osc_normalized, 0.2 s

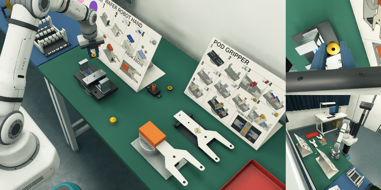R 575 258 134, 2 1 -100, 94 -33 1, 23. Base. Camera 24 -737 1142, 42 49 -76, 75 -66 0

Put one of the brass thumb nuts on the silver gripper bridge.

[-0.033, -0.229, -0.026, -0.017, 0.013, 0.049, 1.00, 0.000, 0.000, 0.000]
